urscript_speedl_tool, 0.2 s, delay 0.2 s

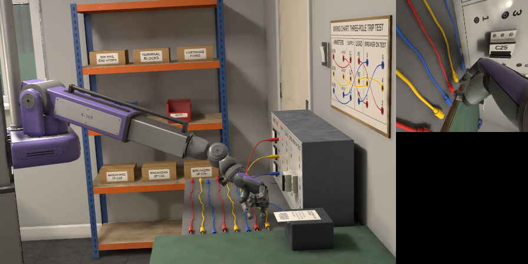R 149 552 1566, -3 74 -67, 100 4 0, 5, tips 15 30 122, 16 64 122, 6 36 87, -9 31 78, -18 32 70. Base. Camera 1391, -1 18 98, 100 5 0

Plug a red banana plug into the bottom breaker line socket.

speedl(in_tool([0.009, 0.001, 0.053, 0.00, 0.00, 0.00]), a=5)
rq_move(241)
set_thumb([0.000, 0.000, 0.000])
set_index([0.000, 0.000, 0.000])
set_middle([0.000, 0.000, 0.000])
set_ring([0.000, 0.000, 0.000])
set_little([0.000, 0.000, 0.000])
set_base([0.000, 0.000, 0.00])
